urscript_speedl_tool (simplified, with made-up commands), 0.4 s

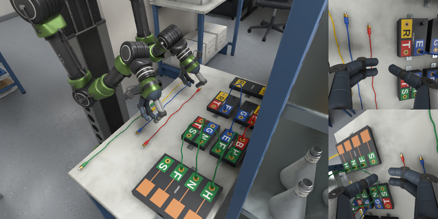R -76 540 517, 1 94 -35, -61 28 74, 20, tips 0 -19 129, 12 18 130, -12 18 131. L 90 587 761, 21 98 4, 69 -12 -72, 20, tips 0 19 130, 12 -18 131, -12 -18 130. Base. Camera 689, -5 69 73, 100 7 0

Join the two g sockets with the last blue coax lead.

right: speedl(in_tool([-0.003, 0.127, 0.011, -0.15, 0.35, -0.62]), a=5)
right: rq_move(214)
right: set_thumb([0.000, 0.000, 0.000])
right: set_index([0.000, 0.000, 0.000])
right: set_middle([0.000, 0.000, 0.000])
left: speedl(in_tool([0.086, -0.095, 0.029, 0.17, 0.40, 0.35]), a=5)
left: rq_move(215)
left: set_thumb([0.000, 0.000, 0.000])
left: set_index([0.000, 0.000, 0.000])
left: set_middle([0.000, 0.000, 0.000])
set_base([0.000, 0.000, 0.000])
